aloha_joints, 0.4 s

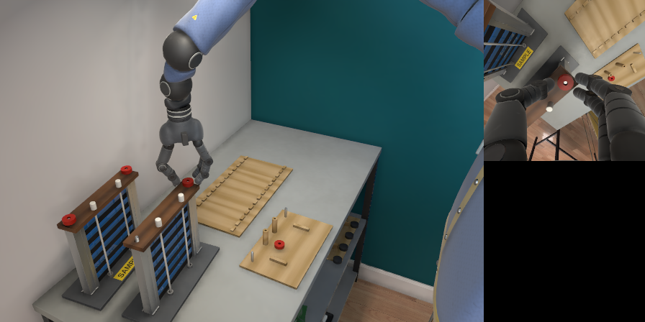R joints 120 15 -145 98 -41 22 -57, 810 -130 282, 0 -1 -100, -69 -72 1, 35, tips 0 -29 177, 15 28 178, -15 28 178. Torso joints 867. Base. Camera 217 637 907, 41 -75 -52, -88 -47 -2
[2.095, 0.263, -2.532, 1.718, -0.720, 0.391, -1.002, 0.23, 0.000, -0.029, 0.177, 0.015, 0.028, 0.178, -0.015, 0.028, 0.178, 0.867, 0.000, 0.000, 0.000]

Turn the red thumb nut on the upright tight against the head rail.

[2.112, 0.248, -2.561, 1.728, -0.682, 0.400, -1.779, 0.23, 0.000, -0.029, 0.177, 0.015, 0.028, 0.178, -0.015, 0.028, 0.178, 0.866, 0.000, 0.000, 0.000]
